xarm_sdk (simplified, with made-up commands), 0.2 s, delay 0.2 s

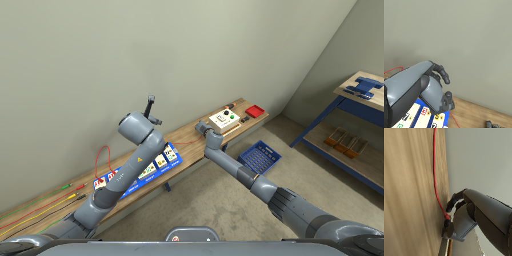R 680 -80 6, 66 -32 -68, 58 80 19, 8, tips 17 29 108, 25 63 109, 6 44 75, -13 41 66. L 533 163 228, 59 -41 -70, -43 -89 16, 9, tips 17 -29 108, 26 -64 109, 6 -44 75, -13 -40 67. Base. Head 0 48. Camera 129 0 625, 67 0 -74, 0 -100 0
right.set_servo_cartesian([680.2, -80.2, 6.1, 164.7, 45.4, 133.1])
right.set_gripper_position(72)
right.move_thumb(17.0, 28.8, 107.7)
right.move_index(25.4, 63.0, 108.8)
right.move_middle(5.6, 43.9, 75.2)
right.move_ring(-13.2, 40.7, 66.2)
left.set_servo_cartesian([533.0, 162.9, 227.7, 167.3, -44.3, -16.9])
left.set_gripper_position(80)
left.move_thumb(17.1, -28.5, 107.8)
left.move_index(25.5, -64.1, 109.3)
left.move_middle(5.6, -44.0, 75.1)
left.move_ring(-13.1, -40.4, 66.8)
base.move(0.0, 0.0, 0.0)
head.move(-0.1, 47.9)

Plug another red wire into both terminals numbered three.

right.set_servo_cartesian([680.4, -80.0, 3.1, 164.7, 45.3, 133.0])
right.set_gripper_position(11)
right.move_thumb(17.3, 32.7, 107.7)
right.move_index(25.2, 55.3, 108.9)
right.move_middle(5.6, 43.6, 74.7)
right.move_ring(-13.0, 40.4, 66.5)
left.set_servo_cartesian([533.4, 162.9, 227.5, 167.3, -44.2, -16.9])
left.move_thumb(17.1, -29.2, 108.0)
left.move_index(25.5, -63.9, 108.7)
left.move_middle(5.6, -44.1, 75.1)
left.move_ring(-13.4, -40.6, 66.7)
